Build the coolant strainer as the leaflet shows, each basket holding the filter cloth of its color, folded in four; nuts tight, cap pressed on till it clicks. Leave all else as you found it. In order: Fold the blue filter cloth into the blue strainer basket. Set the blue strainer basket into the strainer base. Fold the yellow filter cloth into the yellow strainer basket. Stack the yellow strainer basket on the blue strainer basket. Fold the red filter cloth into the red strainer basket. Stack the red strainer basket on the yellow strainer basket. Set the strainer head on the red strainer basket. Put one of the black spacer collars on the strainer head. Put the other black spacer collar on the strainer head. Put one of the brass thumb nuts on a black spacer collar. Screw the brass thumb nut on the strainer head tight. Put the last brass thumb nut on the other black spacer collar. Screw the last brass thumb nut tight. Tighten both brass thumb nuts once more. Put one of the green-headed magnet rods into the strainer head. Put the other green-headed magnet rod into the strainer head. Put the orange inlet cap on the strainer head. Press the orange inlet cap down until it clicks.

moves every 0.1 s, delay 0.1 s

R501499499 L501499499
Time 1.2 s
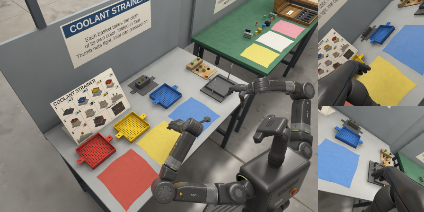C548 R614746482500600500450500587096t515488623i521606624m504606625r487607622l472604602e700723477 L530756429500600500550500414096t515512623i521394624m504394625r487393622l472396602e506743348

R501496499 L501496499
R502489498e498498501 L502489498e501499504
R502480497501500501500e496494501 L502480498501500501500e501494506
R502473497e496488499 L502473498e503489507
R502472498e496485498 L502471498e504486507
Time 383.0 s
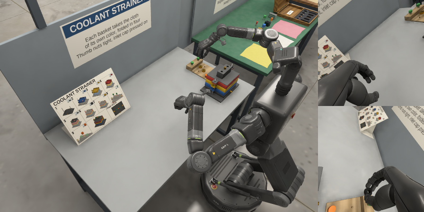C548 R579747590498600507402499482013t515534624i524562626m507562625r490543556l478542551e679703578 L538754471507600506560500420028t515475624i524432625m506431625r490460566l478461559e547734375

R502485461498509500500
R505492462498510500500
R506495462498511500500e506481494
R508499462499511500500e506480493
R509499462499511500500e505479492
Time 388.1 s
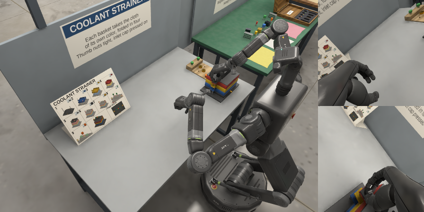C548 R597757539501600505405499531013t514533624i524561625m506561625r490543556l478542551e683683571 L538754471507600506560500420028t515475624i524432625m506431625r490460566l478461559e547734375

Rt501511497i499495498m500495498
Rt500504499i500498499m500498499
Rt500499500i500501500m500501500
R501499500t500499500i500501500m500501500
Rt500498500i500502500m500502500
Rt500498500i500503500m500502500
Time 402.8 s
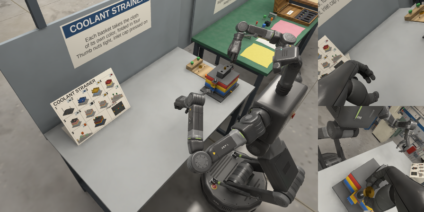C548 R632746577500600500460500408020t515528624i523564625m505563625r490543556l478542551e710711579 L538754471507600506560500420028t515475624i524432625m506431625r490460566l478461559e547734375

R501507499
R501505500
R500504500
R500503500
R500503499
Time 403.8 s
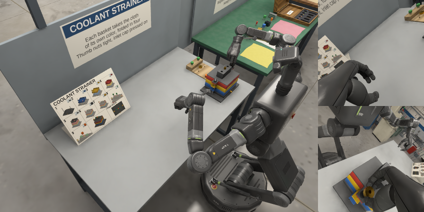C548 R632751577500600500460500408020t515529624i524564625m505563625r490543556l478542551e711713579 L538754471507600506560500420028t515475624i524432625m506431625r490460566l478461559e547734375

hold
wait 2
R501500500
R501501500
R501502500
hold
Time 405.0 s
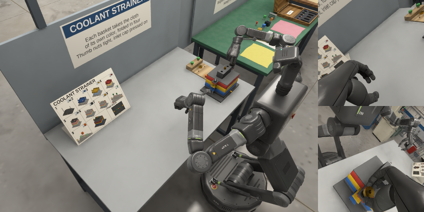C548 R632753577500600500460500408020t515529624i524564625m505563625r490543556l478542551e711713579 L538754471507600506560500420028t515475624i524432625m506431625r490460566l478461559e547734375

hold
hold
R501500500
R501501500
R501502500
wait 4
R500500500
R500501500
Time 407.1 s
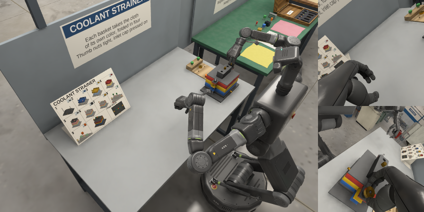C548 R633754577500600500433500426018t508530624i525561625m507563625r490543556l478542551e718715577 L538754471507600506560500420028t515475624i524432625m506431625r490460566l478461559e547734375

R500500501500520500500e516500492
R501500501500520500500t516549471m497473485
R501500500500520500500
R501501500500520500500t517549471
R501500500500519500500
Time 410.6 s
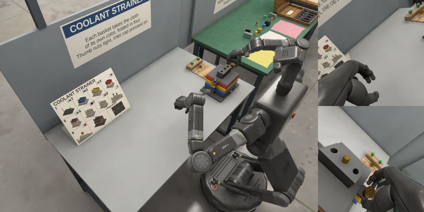C548 R632754576500600500417499555034t519523624i524572626m507571625r490541561l478540555e731715571 L538754471507600506560500420028t515475624i524432625m506431625r490460566l478461559e547733375

Rr500500502l500500502
Rr500500502
Rl501499502
hold
Rr500499501
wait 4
R499500500
hold
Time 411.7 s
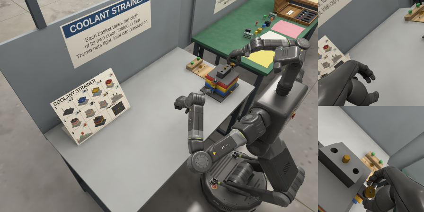C548 R632754577500600500416500555031t516524624i524570626m507570626r490540566l479539559e731715571 L538754471507600506560500420028t515475624i524432625m506431625r490460566l478461559e547733375

hold
hold
R501499501t499504500i500493500m500494500
hold
Rt500504500i499493500m500494500
R500499500t500501500i499498499m500500499
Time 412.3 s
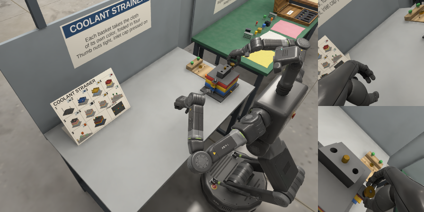C548 R632754577500600500416500555025t515526624i524566626m507567626r490540566l479539559e731715571 L538754471507600506560500420028t515475624i524432625m506431625r490460566l478461559e547733375

Rt501510498i499493498m499494498r500500499l500500499
Rt502521494i498488496m499490496r500500497l500500498
Rt503528490i498484495m499485494l501500497
Rr500500497
Rt503528490i497483495r500500497l501501497
Rt503527490r500500497
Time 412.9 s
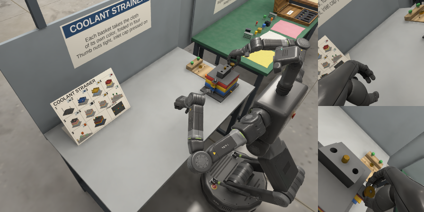C548 R632754577500600500416500555020t515529624i525564626m506564625r490540563l479539556e731715571 L538754471507600506560500420028t515475624i524432625m506431625r490460566l478461559e547733375

Rr500500497l500500498
Rr500500497l500500498
R501499500500501500500
R500499500500508500500
R500499500500515500500i498483494r500501498l500501498
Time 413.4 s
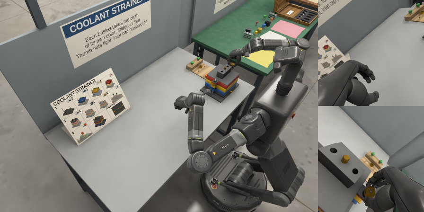C548 R632754577500600500417499556020t514529624i524564626m506564625r491540559l479539553e731715571 L538754471507600506560500420028t515475624i524432625m506431625r490460566l478461559e547733375

R500499500500519500500
R500499500500520500500
R500499500500521500500r499501499l500501499
R500499500500521500500e482490506
R500499500500520500500
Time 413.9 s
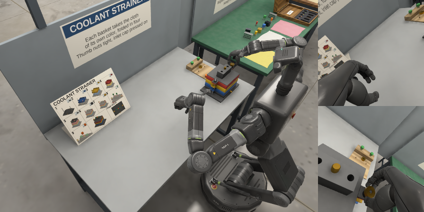C548 R632754577499600500440499580020t514529624i525563626m506564625r490541557l478541551e726713574 L538754471507600506560500420028t515475624i524432625m506431625r490460566l478461559e547733375

R500499500500520500500t505527490r500502499l500501500
R500499500500520499500
R500499500500520499500
R500499500500521500500
R500499499500521500500e477489504
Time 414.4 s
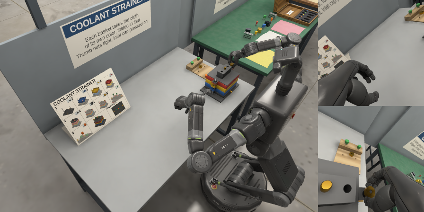C548 R632754577500600500470500595020t514529624i525563626m506564625r490543556l478542551e717709577 L538754471507600506560500420028t515475624i524432625m506431625r490460566l478461559e547734375

R500499499500520500500
R500499500500519500500
R500499500500512500500
R500499499500505500500t506528490
hold
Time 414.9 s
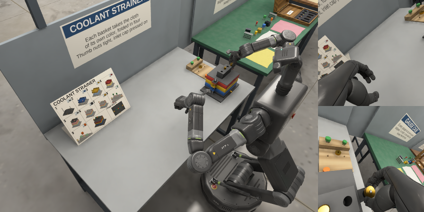C548 R632754577500600501498499600020t514529624i525563626m506564625r490543556l478542551e707705578 L538754471507600506560500420028t515475624i524432625m506431625r490460566l478461559e547734375

hold
hold
R500499499499508500500
R499499500499516500500e484490500
R499499499500520500500e480484499
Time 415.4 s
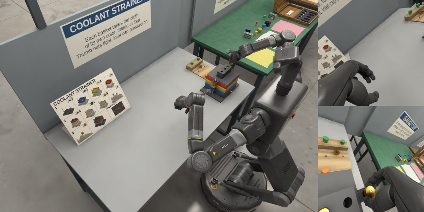C548 R632754577499600500505500600020t514529624i525564626m506564625r490543556l478542551e706705579 L538754471507600506560500420028t515475624i524432625m506431625r490460566l478461559e547734375

R499499499500520500500e480481497
R499500499500520500500e481480496
R499500500500521500500e481482496
R499500499500521500500e481482495
R499500500499521500500i496483493m500487495e482482494
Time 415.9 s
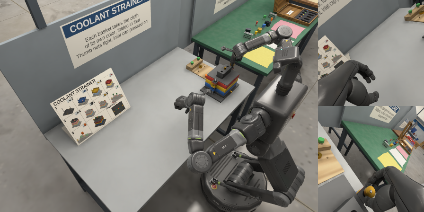C548 R632755577499600500539500592020t514529624i525563626m506564625r490543556l478542551e697697577 L538754471507600506560500420028t515475624i524432625m506431625r490460566l478461559e547734375

R499500500499520500500e483482493
R499500500500521500500e483483493
R499500500500521500500e484485493
R499500500500521500500
R499500500499521500500e486490494
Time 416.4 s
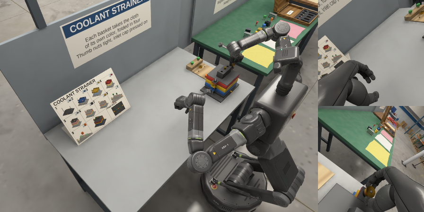C548 R632755577500600500568500574020t514529624i524564626m506565625r490543556l478542551e689689574 L538754471507600506560500420028t515475624i524432625m506431625r490460566l478461559e547734375

R499501500500519500500e487488493
R499500500500513500500
Rt507527489
hold
hold
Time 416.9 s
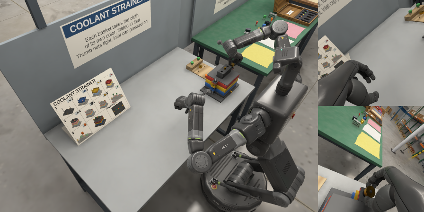C548 R632755577500600500582499557020t515529624i524564626m506565625r490543556l478542551e684685572 L538754471507600506560500420028t515475624i524432625m506431625r490460566l478461559e547734375

Rt503514496i498491498m500493498
Rt499500500i500499500m500499500
Rt499499500i500501500m500501500
Rt499498500i500501500m500501500
Rt500498500i500501500m500502500
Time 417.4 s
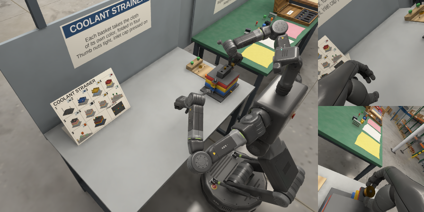C548 R632755577500600500582499557024t514527624i525566626m506567626r490543556l478542551e684685572 L538754471507600506560500420028t515475624i524432625m506431625r490460566l478461559e547734375

Rt500497500i500502500m500502500
Rt500495500i499506499m500505499r500499504l500499503
R500500500m500505499
Ri499503499m500505499r500498507l501498506
Rt501499500m500501500l500499503
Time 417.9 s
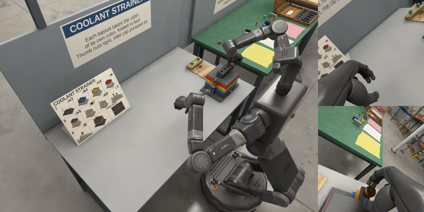C548 R631755577500600500582500557035t514522624i524572625m506572625r490542559l478541553e684685572 L538754471507600506560500420028t515475624i524432625m506431625r490460566l478461559e547734375

R501499500500496501500i500499500m500499500r500500504l501498504
R502498500500488501500m500498500r500500502l501499503
R502497500500482500500r500500502
R501497500500479500500l500500502
R501497500500479500500r500500502e513497499
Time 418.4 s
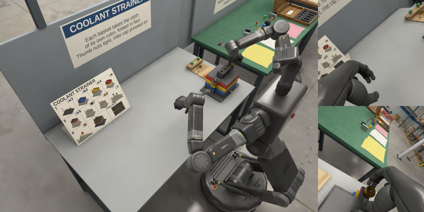C548 R632754577500600500571500570035t515522624i524572625m506572625r490541565l479539559e686685572 L538754471507600506560500420028t515475624i524432625m506431625r490460566l478461559e547734375

R501498500500479500500r500499501
R501498500500479500500
R501499500500480500500
R501499500500479500500
R501499500500479500500
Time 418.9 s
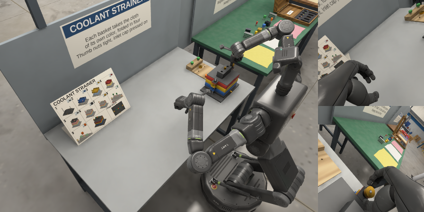C548 R632754577500600500542500591035t515522624i524572625m506572625r490540566l478539560e694685572 L538754471507600506560500420028t515475624i524432625m506431625r490460566l478461559e547734375

R501499500500479500500
R502499500500480500500
R501500500500480501500e521505500
R501500500500479501500
R501499499500479500500
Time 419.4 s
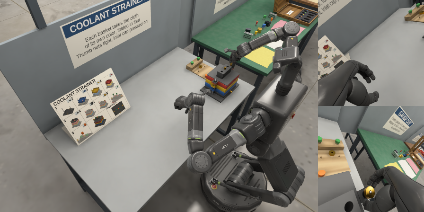C548 R632754577500600500507500600035t515522624i524572625m506572625r490540566l478539560e703688573 L538754471507600506560500420028t515475624i524432625m506431625r490460566l478461559e547734375

R501500499500479500500e522517502
R501499500500479500500
R501500501500479500500
R501499501500480500500
R501499500500480500500
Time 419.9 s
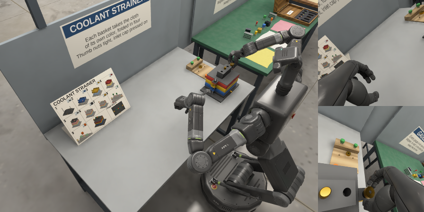C548 R632754577500600500475500597035t515522624i524572625m506572625r490540566l478539560e714695573 L538754471507600506560500420028t515475624i524432625m506431625r490460566l478461559e547734375

R501499500500479500500
R501500500500479501500
R501500500500479501500
R501500500500479500500
R500499500500479500500
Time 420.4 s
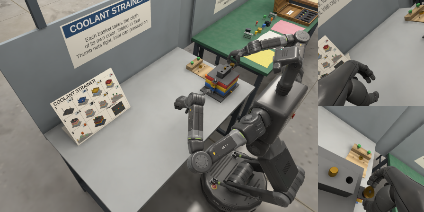C548 R632754577499600500440500580035t515522624i524572625m506572625r490540566l478539560e725703572 L538754471507600506560500420028t515475624i524432625m506431625r490460566l478461559e547734375

R500499501500479500500
R500499500500479500500
R501499501500479500500
R501500500500480500500
R500500500500480500500
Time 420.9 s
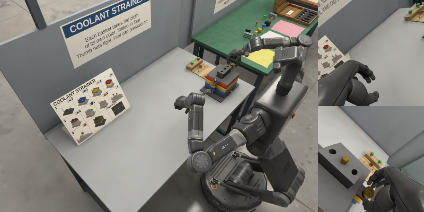C548 R632753577500600500415500553035t515522624i524572625m506572625r490540566l478539560e732709570 L538754471507600506560500420028t515475624i524432625m506431625r490460566l478461559e547734375

R500500500500479500500
R500499501500479500500
R500499501500479500500
R500499501500479500500
R500500500500479500500
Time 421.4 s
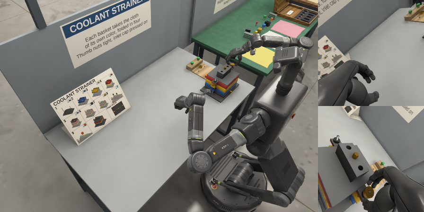C548 R632753577500600500402500521035t515522624i524572625m506572625r490540566l478539560e734712569 L538754471507600506560500420028t515475624i524432625m506431625r490460566l478461559e547734375

R500500500500479500500e498497501
R500499500500479500500
R500499500500479500500
R500500500500479500500
R500500501500479500500
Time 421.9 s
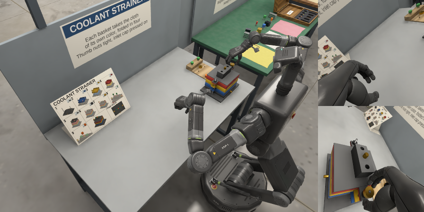C548 R632753577500600500401500485035t515522624i524572625m506572625r490540566l478539560e732711570 L538754471507600506560500420028t515475624i524432625m506431625r490460566l478461559e547733375

R500499501500479500500
R500499501500479500500
R500500500500479500500
R500500500500479500500e487494505
R500500500500479500500
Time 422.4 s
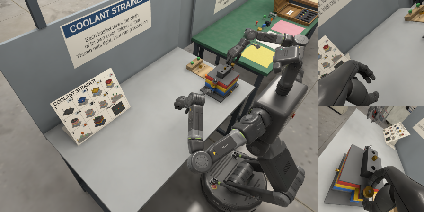C548 R632754577500600500413500451035t515522624i524572625m506572625r490540566l478539560e727710573 L538754471507600506560500420028t515475624i524432625m506431625r490460566l478461559e547733375

R500499500501480500500
R500499500500479500500
R500500500500479500500
R500501500500479500500e482494505
R499502499500479500500m500501501
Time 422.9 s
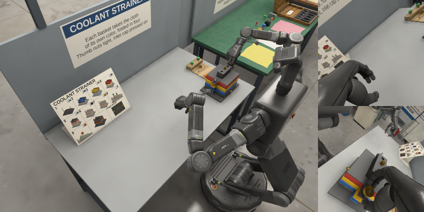C548 R632754578499600500435499424034t515522624i524572625m506570625r490540566l478539560e719708575 L538754471507600506560500420028t515475624i524432625m506431625r490460566l478461559e547734375

R499502499501479500500
R499502499501479499500
R500502499501484499500
R500501499500491499500m500503500
hold
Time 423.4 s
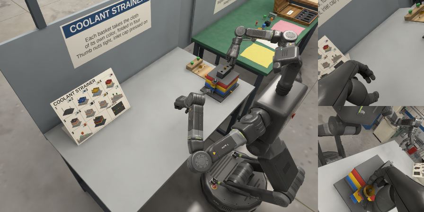C548 R632755578499600500463499407033t515522624i524572625m506569625r490540566l478539560e710706578 L538754471507600506560500420028t515475624i524432625m506431625r490460566l478461559e547734375

Rm501504500
Rm501504501
Rt500502500i500498500m500499500
Rt500504500i500496500m500496500
Ri500496500m500495500
R500499499t500504500i500496500m500495500
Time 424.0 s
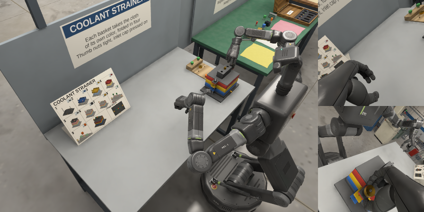C548 R632755578500600499464499407029t515524624i524569625m507568625r490540566l478539560e710706578 L538754471507600506560500420028t515475624i524432625m506431625r490460566l478461559e547734375

Rt500503500i500496500m500495500
Rt500503500i500496500m500498500
Rt500499500i499500500
Rt501510498i499496499m499495498r500500499l501500499
Rt502520494i499491497m499489496r500500497l501500497
Rt503528491i499486496m499486494
Rt503526491r500500497
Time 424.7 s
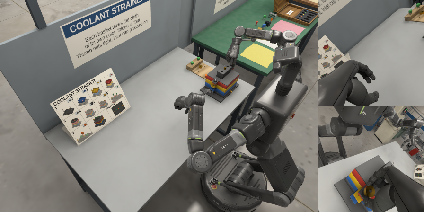C548 R632755577500600500464500407022t515528624i524566625m506565625r490540565l479539559e710706578 L538754471507600506560500420028t515475624i524432625m506431625r490460566l478461559e547734375

Rt503526491i498485496m500485494r500500497l501500497
hold
Rr500500497
Rt503526490i497486495r500500497l500500498
hold
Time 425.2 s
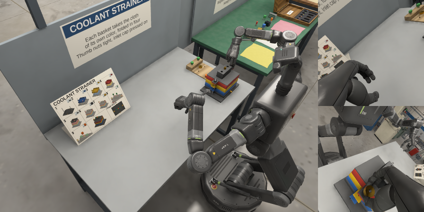C548 R632755577500600500464500407020t515529624i524565626m507564625r491540560l480539555e710706578 L538754471507600506560500420028t515475624i524432625m506431625r490460566l478461559e547734375

hold
R501499500500507500500r500501498l500501498
R501499500500515500500
R501499500500519501500e518499495
R501499500500519501500t504526490r499501499l500501499
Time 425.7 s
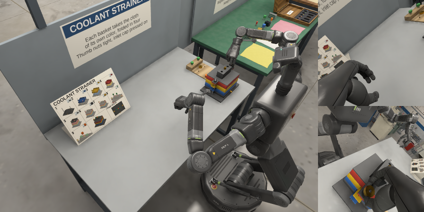C548 R632755577500600500452500412020t515529624i524565625m507564625r491540557l479540552e712707578 L538754471507600506560500420028t515475624i524432625m506431625r490460566l478461559e547734375

R501499500500519500500
R501499499500520500500
R501499499500520500500r500502499l500501500
R501499499500519500500
R501499499500519500500
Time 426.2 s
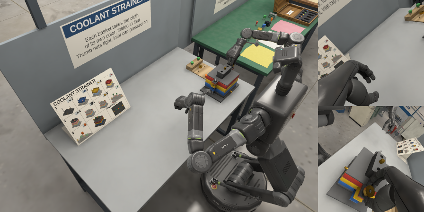C548 R632755577500600500426500433020t515529624i524565625m507563625r490542556l478541551e721708575 L538754471507600506560500420028t515475624i524432625m506431625r490460566l478461559e547734375

R501499499500519500500
R501499499500519500500
R501499499500519500500
R501500499500519500500
R501500498500519500500
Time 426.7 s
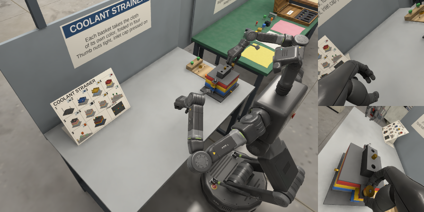C548 R632755577500600500408499460020t515529624i524565625m507563625r490543556l478542551e727710572 L538754471507600506560500420028t515475624i524432625m506431625r490460566l478461559e547734375

R501499498500519500500
R500499498500519500500e509500495
R500500498500519500500
R500500498500519500500
R500500498500519500500
